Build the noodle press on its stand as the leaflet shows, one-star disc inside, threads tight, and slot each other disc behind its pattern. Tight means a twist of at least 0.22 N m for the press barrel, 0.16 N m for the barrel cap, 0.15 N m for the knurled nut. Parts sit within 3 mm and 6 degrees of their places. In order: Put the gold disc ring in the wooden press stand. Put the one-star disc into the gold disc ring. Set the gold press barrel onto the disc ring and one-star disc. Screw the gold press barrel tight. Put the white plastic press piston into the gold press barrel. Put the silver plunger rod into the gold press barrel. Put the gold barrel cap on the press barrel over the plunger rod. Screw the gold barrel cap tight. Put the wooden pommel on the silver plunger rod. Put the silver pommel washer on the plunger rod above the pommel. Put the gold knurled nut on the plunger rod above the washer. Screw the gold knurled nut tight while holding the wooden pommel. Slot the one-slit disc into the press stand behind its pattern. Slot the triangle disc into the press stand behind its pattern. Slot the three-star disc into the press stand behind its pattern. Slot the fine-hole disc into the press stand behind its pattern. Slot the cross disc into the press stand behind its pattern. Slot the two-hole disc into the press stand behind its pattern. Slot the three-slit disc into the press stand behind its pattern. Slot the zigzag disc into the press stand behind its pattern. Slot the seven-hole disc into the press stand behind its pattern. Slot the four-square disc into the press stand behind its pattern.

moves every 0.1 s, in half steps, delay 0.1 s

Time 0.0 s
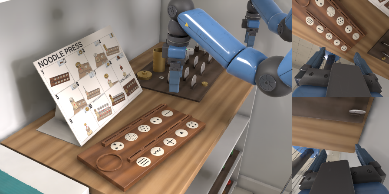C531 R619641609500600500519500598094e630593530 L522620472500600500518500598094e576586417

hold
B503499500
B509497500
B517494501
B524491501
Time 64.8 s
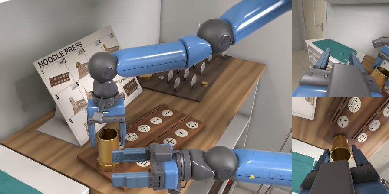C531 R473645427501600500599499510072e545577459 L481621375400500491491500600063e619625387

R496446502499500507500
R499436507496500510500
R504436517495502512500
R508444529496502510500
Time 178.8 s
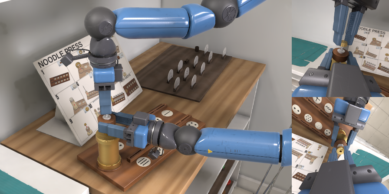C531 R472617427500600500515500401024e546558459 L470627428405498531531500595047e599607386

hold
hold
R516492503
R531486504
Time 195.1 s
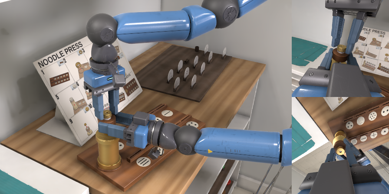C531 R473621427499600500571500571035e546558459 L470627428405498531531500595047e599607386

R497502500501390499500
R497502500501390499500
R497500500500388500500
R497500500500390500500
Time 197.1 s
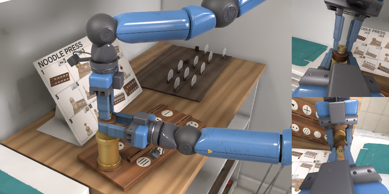C531 R473621427500600500480500402025e545558459 L470627428405498531531500595047e599607386

hold
R497502500500510500500
R497502500500550500490
R497502500499590499500
R497502500499608499500
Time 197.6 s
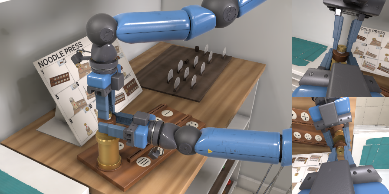C531 R473621427500600500455500411025e546558459 L470627428405498531531500595047e599607386

R497502500500610500500
R497502500500610500500
R497502500500610500500
R496502499500610500500
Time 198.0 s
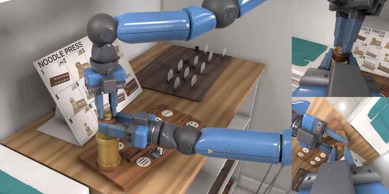C531 R473621427500600500407500463025e546558459 L470627428405498531531500595047e599607386

R496502499500610500500
R496502499500610500500
R496502499500610500500
R494502500500610500500
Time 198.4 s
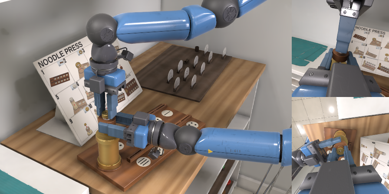C531 R473621427500600500415500553025e546558459 L470627428405498531531500595047e599607386

R496502502500612500500
R496502502500612500500
R496502502501610501500
R496502502501610501500
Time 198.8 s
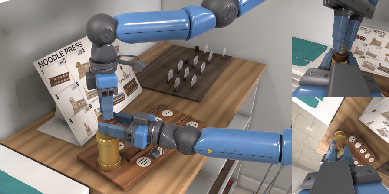C531 R473621427500600500484500599025e546558459 L470627428405498531531500595047e599607386

R496502502500610500500
R496502502500610500500
R496502502500610500500
R496502502500610500500
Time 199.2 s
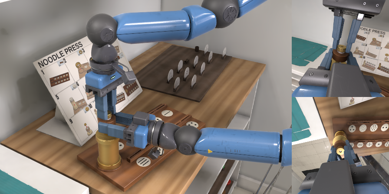C531 R473621427500600500562500578025e546558459 L470627428405498531531500595047e599607386

R496502502500610500500
R496502502500612500500
R496502502500612500500
R496502502500610500500
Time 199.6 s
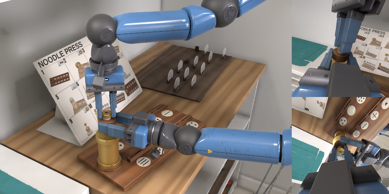C531 R473621427500600500600500506025e545558459 L470627428405498531531500595047e599607386

R497502500500610500500
R497502500500610500500
R497502500500598500500
R497502500500560500500
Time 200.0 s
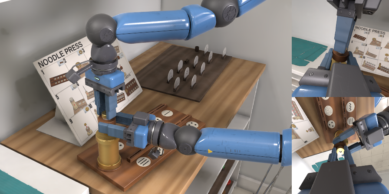C531 R473621427500600500572500431025e545558459 L470627428405498531531500595047e599607386

hold
hold
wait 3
R496504502
hold
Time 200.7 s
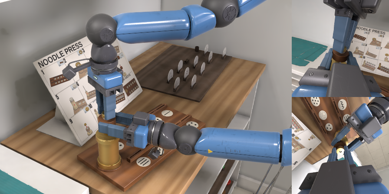C531 R473621427500600500559500420025e545558459 L470627428405498531531500595047e599607386

hold
R496504502501500499510
hold
hold
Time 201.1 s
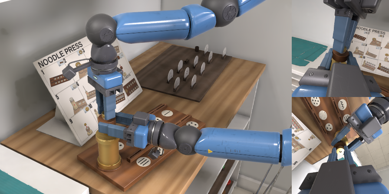C531 R473621427500600500560500420025e545557459 L470627428405498531531500595047e599607386

hold
R496502499500490500500
R496500499500450500500
R497498500500410500500
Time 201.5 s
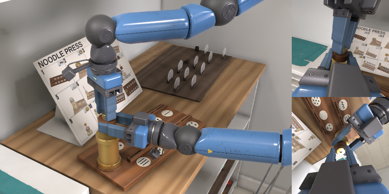C531 R472622427501600500562500421035e545556459 L470627428405498531531500595047e599607386

R497500500500392500500
R497504500500390500500
R497502500500390500500
R497502500500390500500
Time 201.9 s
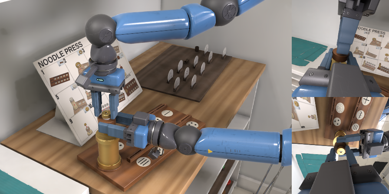C531 R472622427500600501597500475035e545557459 L470627428405498531531500595047e599607386

R497502500500388500500
R497502500499390499500
R497502500500390497500
R497502500500390500500
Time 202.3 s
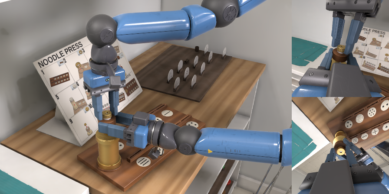C531 R472622427499600500583500555035e545557459 L470627428405498531531500595047e599607386

R497502500500390500500
R497502500500390500500
R497500500500390500500
R497502500500390500500
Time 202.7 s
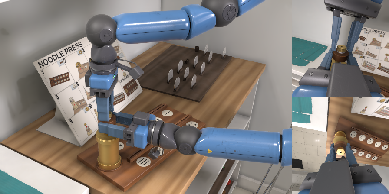C531 R472622427500600500515500599035e545557459 L470627428405498531531500595047e599607386

R497502500500390500500
R497502500500390500500
R497502500500388500500
R497502500500388500500
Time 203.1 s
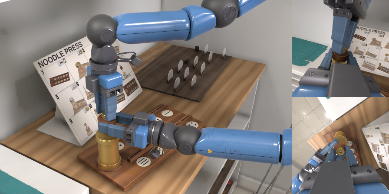C531 R472622427499600500429500571035e546558459 L470627428405498531531500595047e599607386

R497502500500390500500
R497502500500390500500
R496500502500390500500
R496502502501390501500
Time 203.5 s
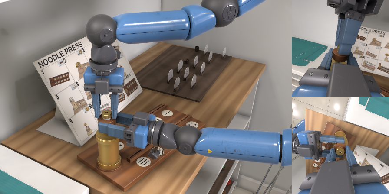C531 R472622427500600499400500494035e545557459 L470627428405498531531500595047e599607386

R497502500501390501500
R499502499500390500500
R497502500500390500500
R497502500500400500483
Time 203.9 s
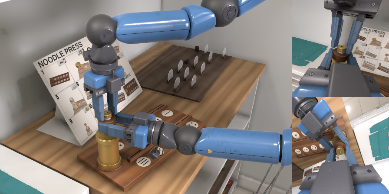C531 R472622427500600500438500422035e545557459 L470627428405498531531500595047e599607386

R497502500500442500500
R497502500500482500500
hold
R497502500
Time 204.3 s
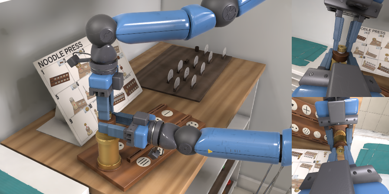C531 R472622427500600500480500402025e545557459 L470627428405498531531500595047e599607386

hold
R497502500501510499500
R497502500501550499490
R497502500500590500500
R497502500500608500500
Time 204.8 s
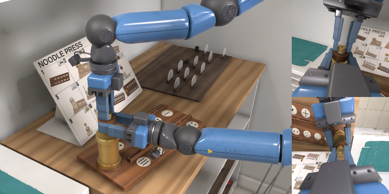C531 R472622427500600500464500407024e545557459 L470627428405498531531500595047e599607386

R497502500500610500500
R496502499500610500500
R496502499500610500500
R496502499500610500500
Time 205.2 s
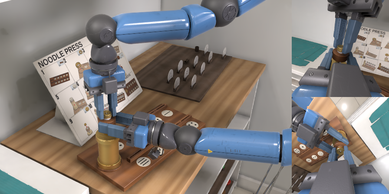C531 R473622427500600500407500463024e545557459 L470627428405498531531500595047e599607386

R496502499499610501500
R496502499499610501500
R496502499500612500500
R494502500500610500500
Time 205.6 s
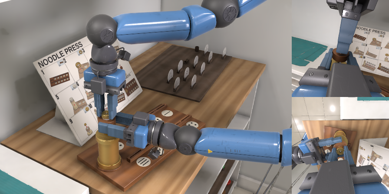C531 R473622427500600500406500534024e546558459 L470627428405498531531500595047e599607386

R494502500500610500500
R494502500500610500500
R494502500500610500500
R494502500500612500500
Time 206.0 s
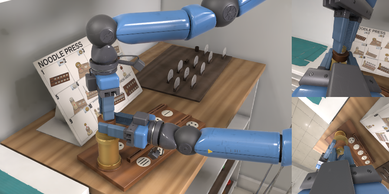C531 R473622427500600500473500596024e545557459 L470627428405498531531500595047e599607386

R493502502501612501500
R493502502501610501500
R493502502501610501500
R494502503500610500500
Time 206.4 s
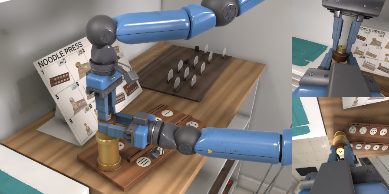C531 R473622427500600500553500585024e545557459 L470627428405498531531500595047e599607386

R494502503500610500500
R494502503501612501500
R494502503501612501500
R496502502500610500500
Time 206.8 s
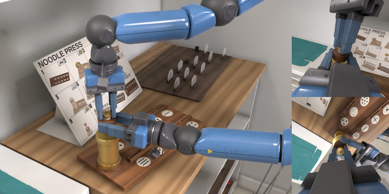C531 R473622427500600500599500517024e545557459 L470627428405498531531500595047e599607386

R496502502500610500500
R496502502500610500500
R496502502500600500500
R496502502500560500500
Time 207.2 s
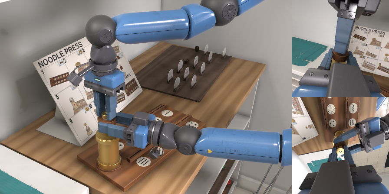C531 R473622427500600500578500438024e545557459 L470627428405498531531500595047e599607386

hold
hold
R496502502500500500510
hold
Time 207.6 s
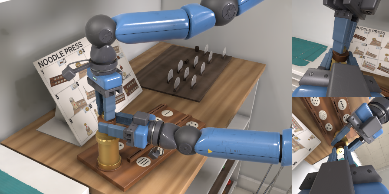C531 R472622427500600500559499420024e545557459 L470627428405498531531500595047e599607386

hold
hold
hold
R499502499500470500500
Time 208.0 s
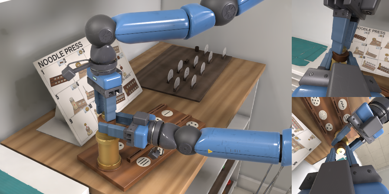C531 R472622427500600500559500420034e545557459 L470627428405498531531500595047e599607386

R499502499500426500500
R497502500500398500500
R497500500500392500500
R497500500500390500500
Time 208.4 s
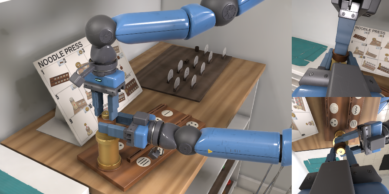C531 R472622427500600500589500455034e545557459 L470627428405498531531500595047e599607386

R497502500500388500500
R497502500500390500500
R497502500500390500500
R497502500500390500500
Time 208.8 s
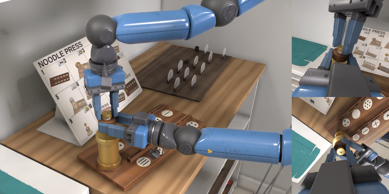C531 R472622427500600500589500546034e545557459 L470627428405498531531500595047e599607386

R497502500500390500500
R497502500500390500500
R497502500500390500500
R497502500500390500500
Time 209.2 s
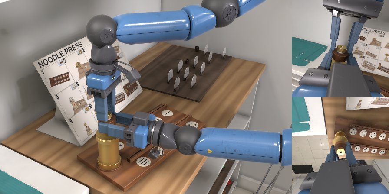C531 R472622427499600500535500594034e545558459 L470627428405498531531500595047e599607386

R497502500501390499500
R497502500501390499500
R497500500500388500500
R497502500500390500500
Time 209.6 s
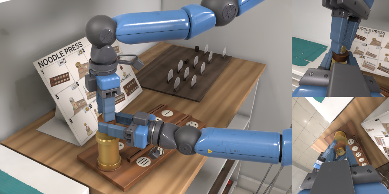C531 R472622427500600500445500583034e545557459 L470627428405498531531500595047e599607386

R497502500500390500500
R497500500500390500500
R497502500500390500500
R497502500500390500500
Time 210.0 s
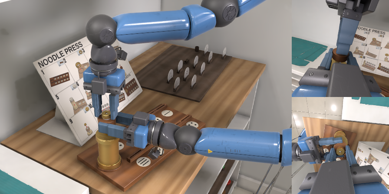C531 R472622427500600500401500515034e545557459 L470627428405498531531500595047e599607386

R497502500500390500500
R497502500500390500500
R496502502500390500500
R496502502500390500500
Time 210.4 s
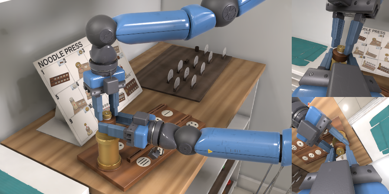C531 R472622427500600500423500436034e545557459 L470627428405498531531500595047e599607386

R497502500500390500480
R497500500500418500500
R497500500500464500500
hold
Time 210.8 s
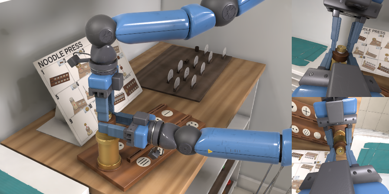C531 R472622427500600500480500402034e545557459 L470627428405498531531500595047e599607386

hold
hold
hold
R497502500500530500500
R497502500500574500500
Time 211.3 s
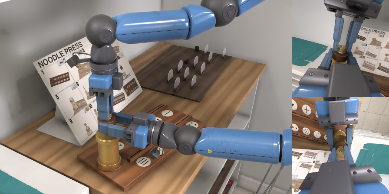C531 R472622427500600500480500402025e545557459 L470627428405498531531500595047e599607386

R497502500500602500500
R497502500500612500500
R496502499500612500500
R496502499500612500500
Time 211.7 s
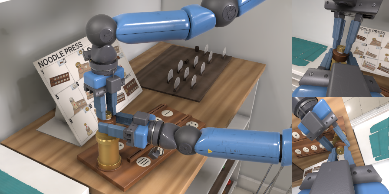C531 R472622428500600500423500437025e545558459 L470627428405498531531500595047e599607386

R496502499500612500500
R496502499500612500500
R496502499500612500500
R496502499500612500500
